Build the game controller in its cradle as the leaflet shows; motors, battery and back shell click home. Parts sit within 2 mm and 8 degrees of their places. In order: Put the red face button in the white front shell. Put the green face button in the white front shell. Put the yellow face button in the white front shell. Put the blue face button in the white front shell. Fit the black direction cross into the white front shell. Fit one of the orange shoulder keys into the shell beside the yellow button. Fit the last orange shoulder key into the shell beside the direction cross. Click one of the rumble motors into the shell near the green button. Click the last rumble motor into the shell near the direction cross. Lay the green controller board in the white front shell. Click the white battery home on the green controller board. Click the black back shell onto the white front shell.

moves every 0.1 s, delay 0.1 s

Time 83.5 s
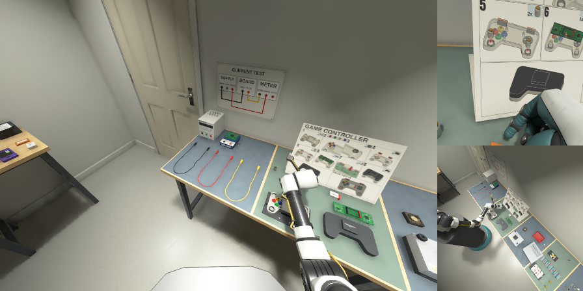C541 R596661374480591537587500549012t515528624i516566625m506543575r490540566l479539560e565627266

R500507506500490500500
R496509507
R494509506500499500500
R494507504
hold
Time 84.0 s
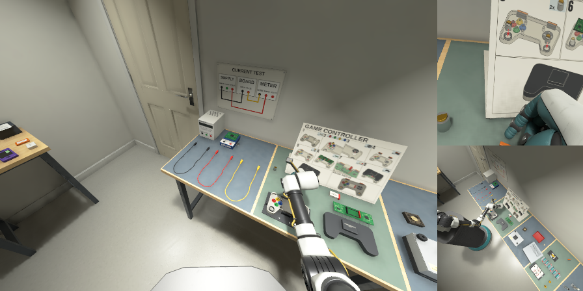C541 R595666377476591534581500558012t515528624i515566625m506543575r490540566l479539560e565626268

R498499500
hold
Rt500505500i501495500
hold
Rt499505500i500495500
Rt500505500i500495500
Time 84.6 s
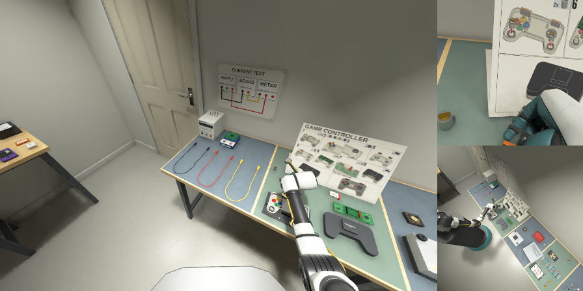C541 R594666378476591534581500558005t515532624i516562625m506543575r490540566l479539560e565626268

Rt500504500i500495500
Ri500497500
Rt500505498i501495498m500500499l500500499
Rt501510496i502490496m500500497r500500497l500500497
Rt501514495i502486495l501500497
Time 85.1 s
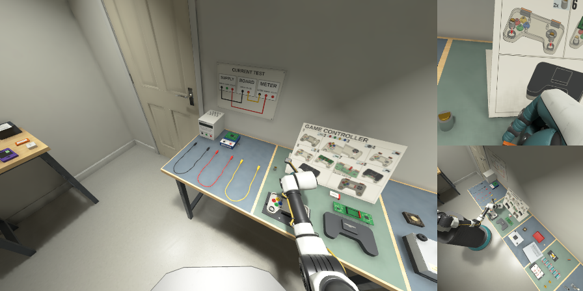C541 R594666378476591534581500558002t515534625i516559626m506543574r490540566l479539559e565626268

Ri502487495m500500497r500500497
Rm500500497r500500497l501501498
Rm500500497l501500498
Rt502514495m500500497r500500497l500500498
Rm500500497r500500497l500500498
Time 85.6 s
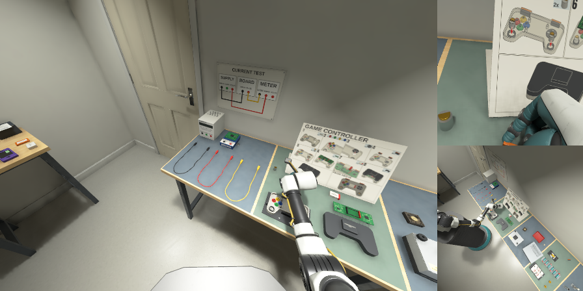C541 R594666378476591534581500558001t515535624i516558625m506544569r490540561l479540555e565626268

hold
R500496499m500500497r500501497l500501498
R499486499
R498474497500498500500t502513496m500500497l500501498
R490465490500493500500
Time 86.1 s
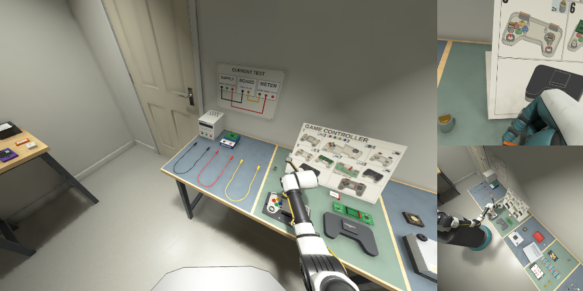C541 R594664378476591534581500558001t515535624i516558625m506544565r490541557l479541552e565625268

R481463479500488500500m500501498r499501499l500501499
R471471468500485500500
R466481462500484500500
R463492460500483501500m500500499r500502499
R464498461500484501500
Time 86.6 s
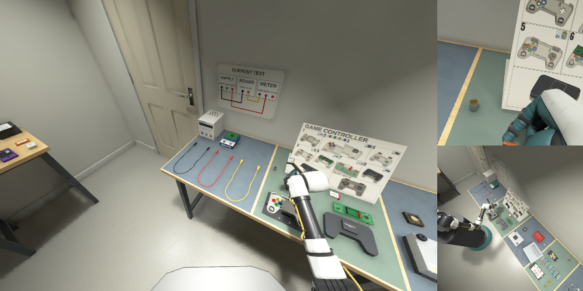C541 R582650364469591528566499575001t515535624i516558625m506545563r490542556l478542551e570628256

R470507467500486501500
R476514475500488500500
R486518486
R494517495500497501500
R498510500
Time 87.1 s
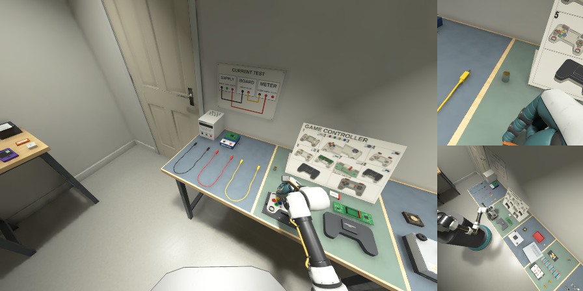C541 R571657352464591522551499586001t515535624i516558625m506545563r490543556l478542551e569631241

R499504500
hold
hold
hold
R499500500500500499500
R500501500500501498500
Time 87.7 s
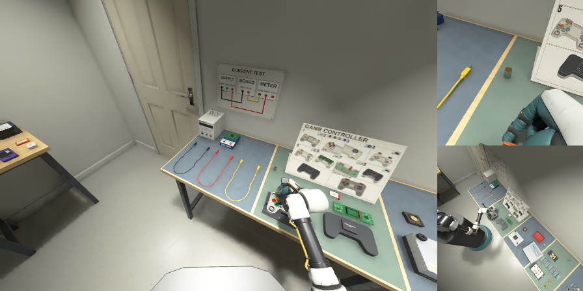C541 R571658352463590522551500586001t515535624i516558625m506545563r490543556l478542551e569631241

R500503500501501498500
R500503501
R499504500500500499500
R499503500
R499503500
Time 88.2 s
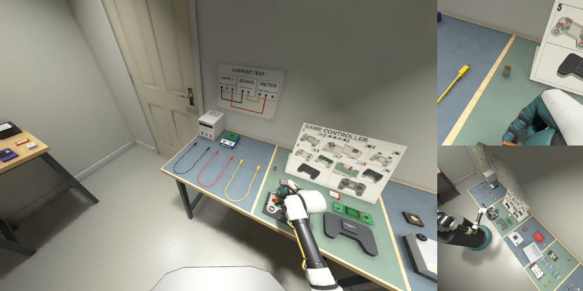C541 R571660352466591523551498586001t515535624i516558625m506545563r490543556l478542551e568631240

R499503500
R499503499
R499504499
R499502499
hold
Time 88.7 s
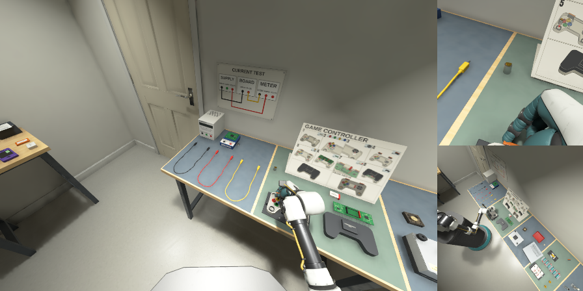C541 R571663352466591523551498586001t515535624i516558625m506545563r490543556l478542551e567632240

R499499500
hold
hold
hold
hold
hold
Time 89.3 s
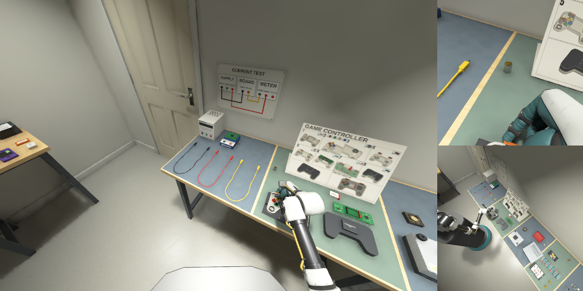C541 R571663352466591523551498586001t515535624i516558625m506545563r490543556l478542551e566632240

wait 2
Rt501507498i501493498
Rt500501500i500499500
R499498500t500498500i500502500
Rt500497500i500503500
hold
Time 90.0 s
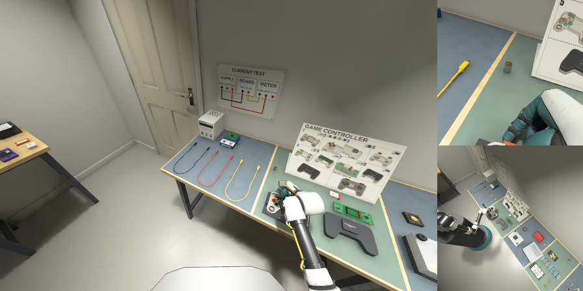C541 R571663352466591523551498586003t515534624i516560626m506545563r490543556l478542551e566632240

hold
Rt500499500m500499504r500498504l501498502
Rt500499500i499501500l501497503
Rm500499508r500498507l500498505
R499498500r500500504l500499504
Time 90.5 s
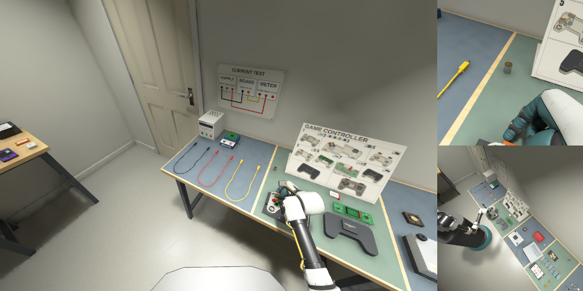C541 R571663352466591523551498586006t515532624i515562626m506544566r490541559l479539554e566632240

Rr500500504
Rm500500502l501500502
Rm500500502r500500502
Rm500500502r500500502l501500502
Rm500500502l500500502
R499497500t500499500r500499501
R499488500r500499501
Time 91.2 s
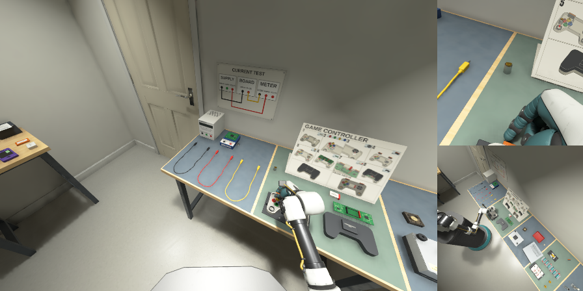C541 R571662352466591523551498586007t515531624i515563626m507543573r490541566l479539559e567632240

R499478500
R500469501501497496500
R502464502502493492500t500497500i500503500
R508463504502491488500
R515466506503490486500
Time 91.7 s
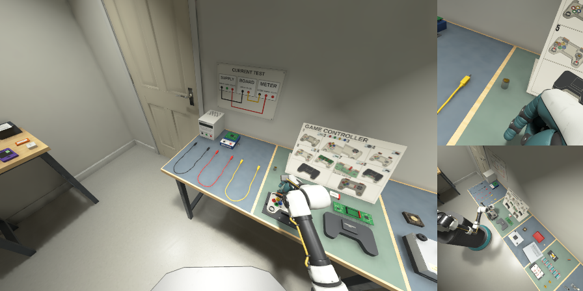C541 R572650352471593522546493589009t515529624i515564625m507543574r490540566l479539560e570631242

R521471508503490486500
R525475510504490486500
R528478511505490486500
R530480511506491486500
R531481511507491486500
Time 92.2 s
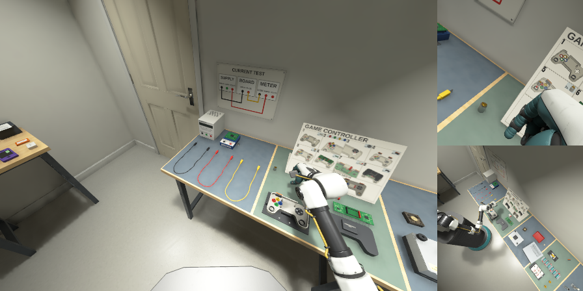C541 R586636358492596526524476594012t515527624i515566626m507543574r490540566l479539560e586622246

R531481511507491486500
R529480510507492488500
R525481508507494489500
R514487505505496493500
hold
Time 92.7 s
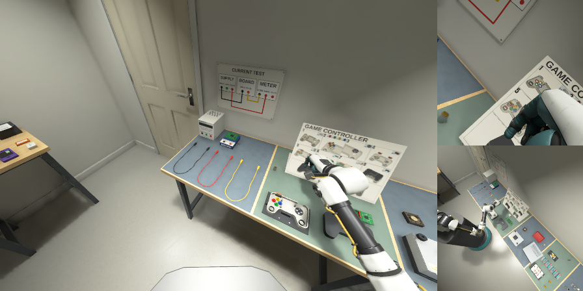C541 R600628363507593536507463593012t515527624i515566626m507543574r490540566l479539560e597614245

hold
hold
hold
hold
B500499500
B499498500
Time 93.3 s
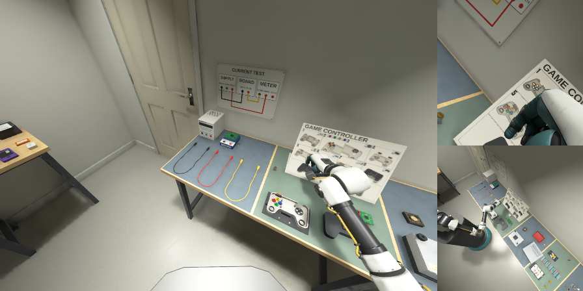C541 R600628363507592537506462592012t515527624i515566626m507543574r490540566l479539560e598613245

B498495500
B497493500
B497491500
B496490500
B495488500
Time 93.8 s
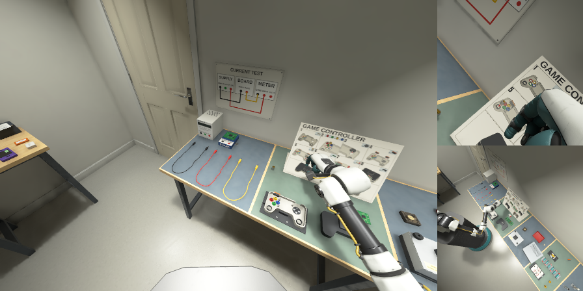C541 R601628363507592537506462592012t515527624i515566626m507543574r490540566l479539560e598613245

B494486500
R499498499 B493484499
B492482499
B492480500
B492478500
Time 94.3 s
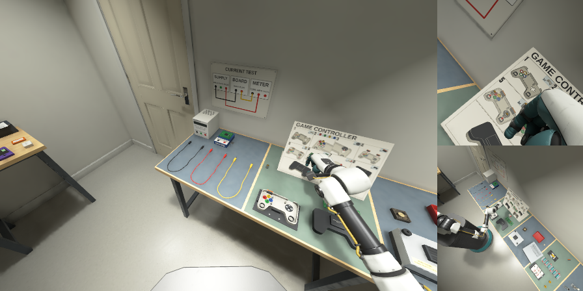C541 R601628363507592537506462592012t515527624i515566626m507543574r490540566l479539560e599612245

B491477500
B490475499
B489474500
B488472499
B487470500
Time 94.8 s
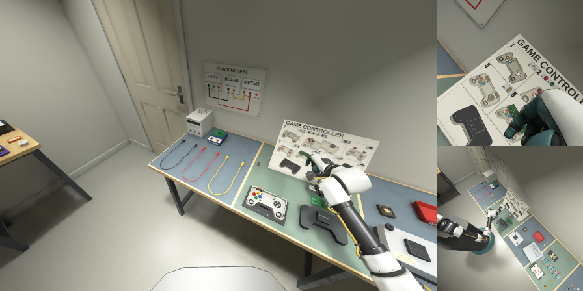C541 R601628363507593537506462592012t515527624i515566626m507543574r490540566l479539560e599612245

B487468499
B487467500
B487466499
B486465500
B485463499
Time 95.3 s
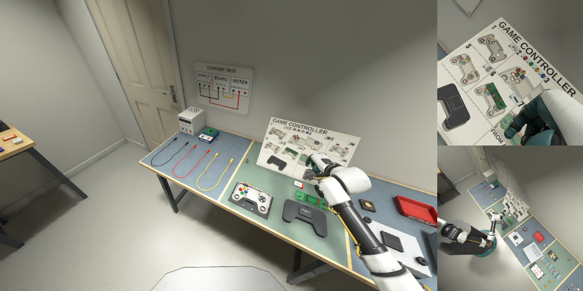C541 R601628363507593537506462592012t515527624i515566626m507543574r490540566l479539560e599612245

B484462500
B484461499
B484460499
B483459499
B483458500
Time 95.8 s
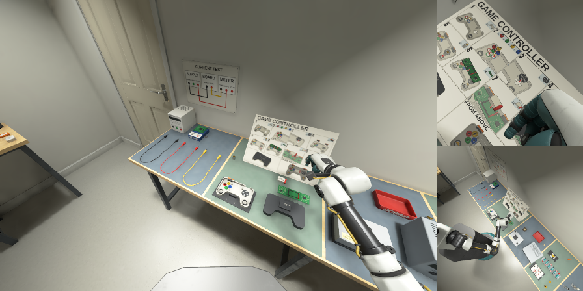C541 R601628363507592537506462592012t515527624i515566626m507543574r490540566l479539560e597612246

B482457500
B482456499
B482455499
B482455499
B481454500
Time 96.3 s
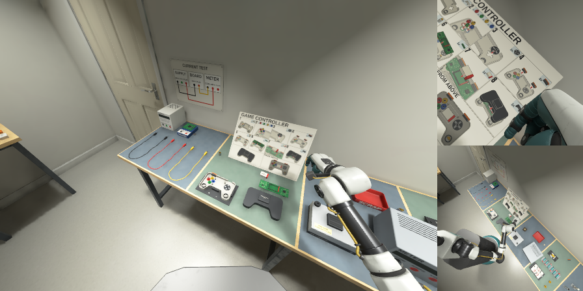C541 R601628363507592537506462592012t515527624i515566626m507543574r490540566l479539560e599612245

B481454499
B481453499
B481453499
B481453500
B481453499
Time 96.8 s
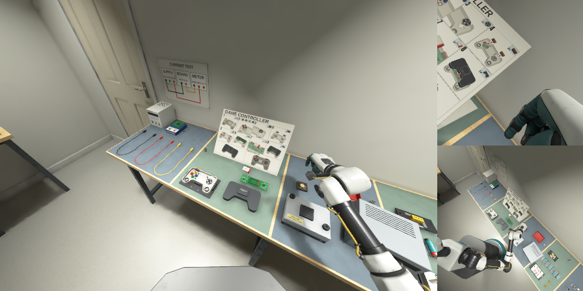C541 R601628363507592537506462592012t515527624i515566626m507543574r490540566l479539560e599612245

B481453499
B480452499
B481453500
B481453499
B481453499
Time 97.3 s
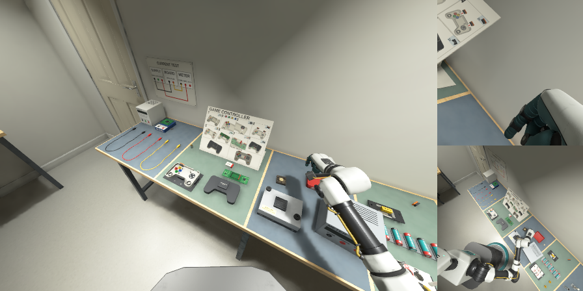C541 R600628363507592537506462592012t515527624i515566626m507543574r490540566l479539560e599612245

B481453499
B482454500
B481454500
B481455499
B482456499
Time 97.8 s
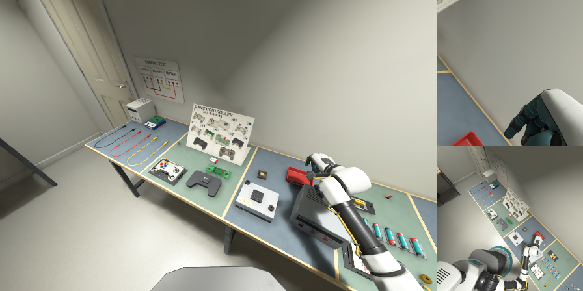C541 R600628363507593537506462592012t515527624i515566626m507543574r490540566l479539560e599612245

B483457499
B482457500
B482457499
B483459499
B484460499
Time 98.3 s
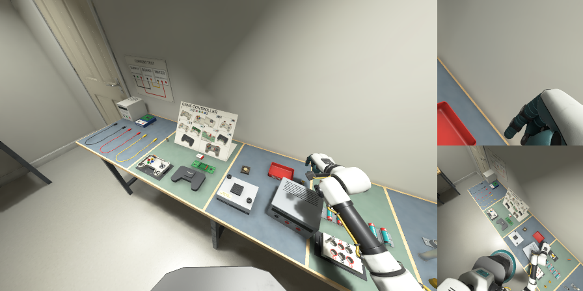C541 R600628363507592537506462592012t515527624i515566626m507543574r490540566l479539560e599613245

B485461500
B485462500
B485464500
B485465499
B486465499
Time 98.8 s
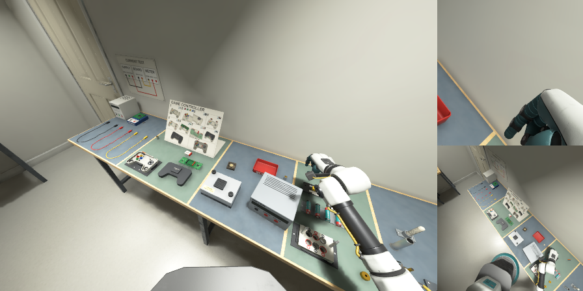C541 R600628363507593537506462592012t515527624i515566626m507543574r490540566l479539560e597613245

B487467499
B487469500
B488471500
B489472500
B489473499
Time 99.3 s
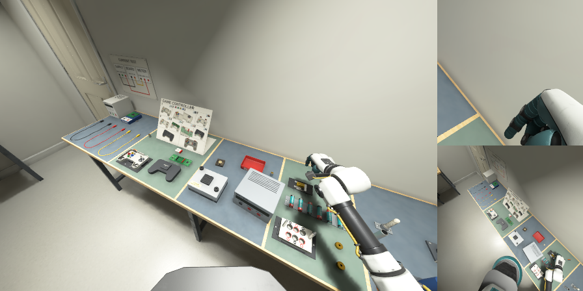C541 R600628363507592537506462592012t515527624i515566626m507543574r490540566l479539560e597613246

B490475499
B491477500
B492479500
B492480500
B492482499
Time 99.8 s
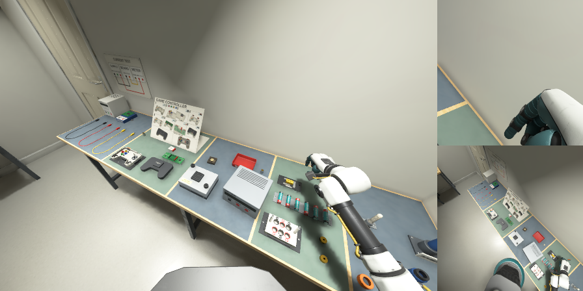C541 R600628363507592537506462592012t515527624i515566626m507543574r490540566l479539560e597613245

B493483500
B494486500
B495488500
B496490500
B497491500
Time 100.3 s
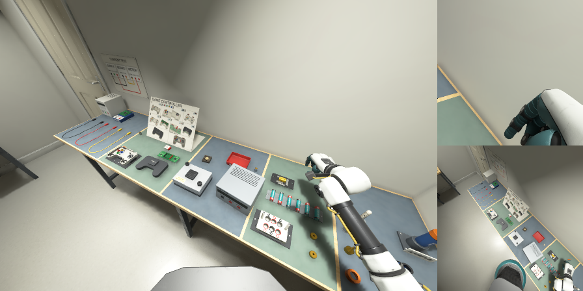C541 R600628363507592537506462592012t515527624i515566626m507543574r490540566l479539560e598613245

B497493500
B498495500
hold
hold
hold
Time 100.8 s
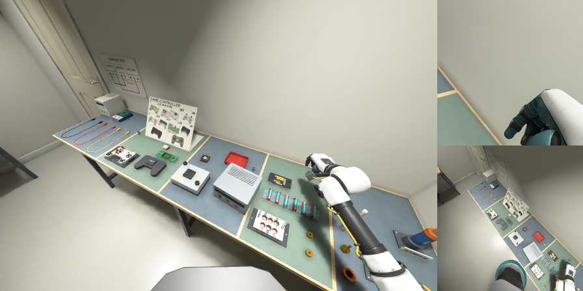C541 R600628363507592537506462592012t515527624i515566626m507543574r490540566l479539560e598613245

hold
hold
hold
R509508508496496497500
R520518517492493494500
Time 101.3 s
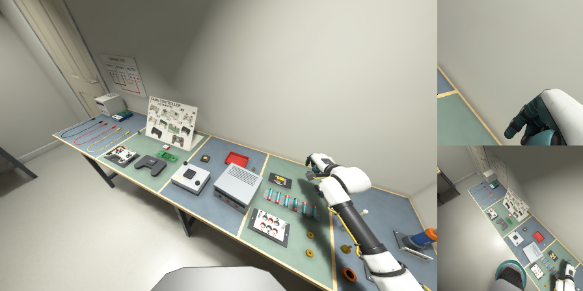C541 R601628363507593537506462592012t515527624i515566626m507543574r490540566l479539560e599612245

R528525524490490491500
R530525526490489490500
R530524526490488489500
R530524526490488488500
R527526523491488488500
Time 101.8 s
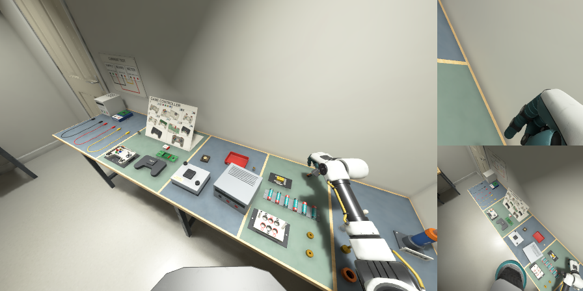C541 R618642376518596521481482597012t515527624i515566626m507543574r490540566l479539560e591612268

R524528520492487488500
R518529515494488489500
R512529510495490489500
R506525504496492491500
R502518501497494493500
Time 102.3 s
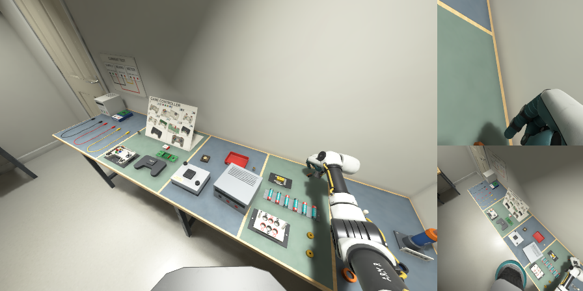C541 R627656383531594515463497593012t515527624i515566626m507543574r490540566l479539560e584605284

R500508499499497496500
hold
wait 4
R499498498
hold
hold
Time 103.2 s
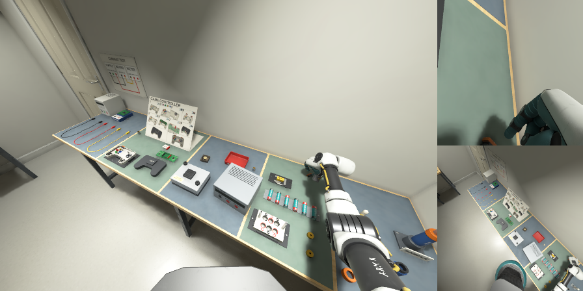C541 R627660383534593515459500591012t515527624i515566626m507543574r490540566l479539560e582604287

R499497498
hold
hold
R500504500500501500500
R502510502500502500500
R502513502
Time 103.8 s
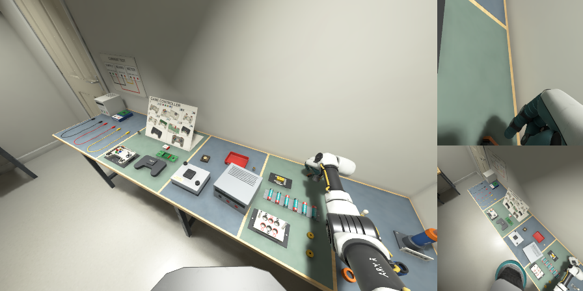C541 R628662384534593515460500592012t515527624i515566626m507543574r490540566l479539560e582603289

R501510501
R500506499
R499502498
hold
hold
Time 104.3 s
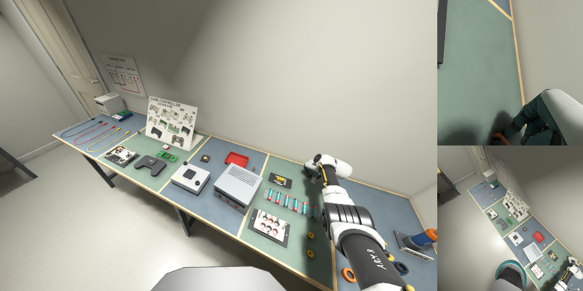C541 R629666384534593514461500592012t515527624i515565626m507543574r490540566l479539560e581600292

Rt500505500i500495500
hold
Rt500505500i500494500
Rt500504500i501494500
Rt500503500i501494500
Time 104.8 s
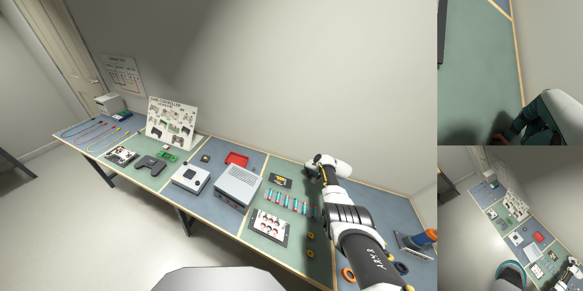C541 R629666384534593515461500592004t515533624i515561626m507543574r490540566l479539560e581600292

Rt500504500i501493499
Rt501503499i501495498
Rt501509497i501490496m500500498r500500498l500501498
Rt502512495i502488495m500500497r500500497l501500497
Rt501508498i501493498m500500497l501501497
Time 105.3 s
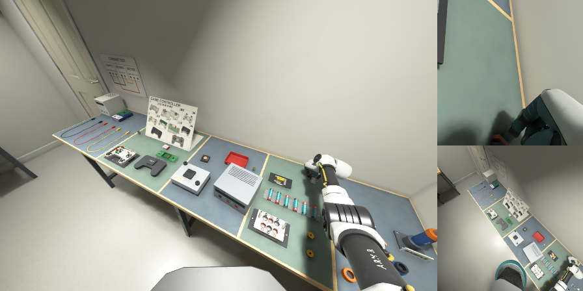C541 R629666384534593515461500592001t515534624i516557625m507543573r490540565l478539559e581600292

Rt501505498i501494498m500500497r500500497l501501497
Rm500500497r500500497
Rm500500497r500500497l500500498
Rm500500497r500500497l500500498
hold
hold
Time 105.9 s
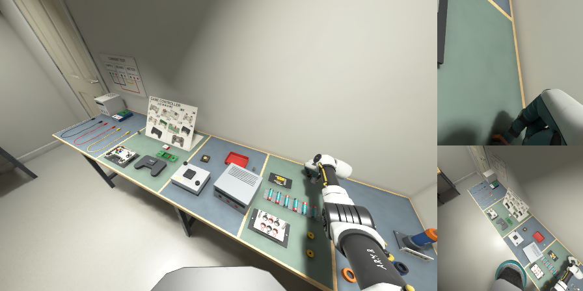C541 R629666384534593515461500592002t515533624i516557625m507544567r490540560l479540554e581600292

Ri501495499m500501498r500501499l500501499
hold
R498498498
Rr499501499
hold
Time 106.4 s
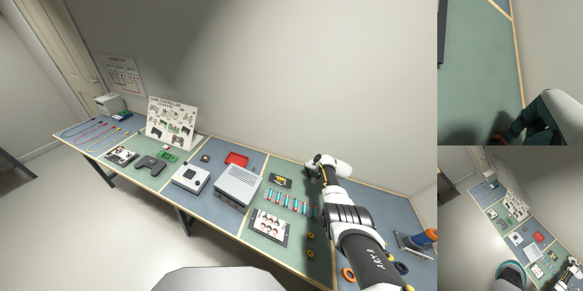C541 R629666384535593515461500592003t515533624i516557626m507545565r490541558l478541553e581600292

Rt501508498i501493497
Rt501509498i501492497m500500499r500501499l500500499
Rt501511497i501490496m500500498
R498491498t501512497i502488496r500501498
R499480498t501514496i502487495
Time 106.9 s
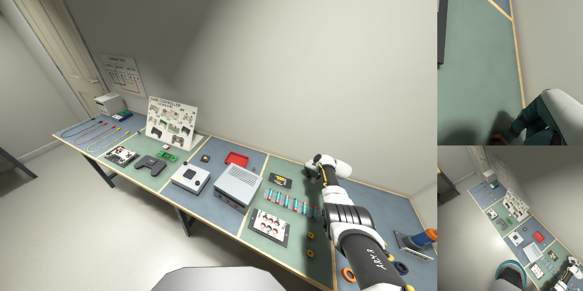C541 R629666384534593514461500592002t515534624i516557625m507545564r490542557l478541552e581600292

R498466497501502500500t501509498i501491497r500501499l500501499
R495458493501504500500t501505499i501494499
R492455488500506500500t501506498i501494498m500500501r500500501l501500500
R490458485500506500500t501508498i501492497
R490467486500505500500t501509497i502490496m499500500r499500500
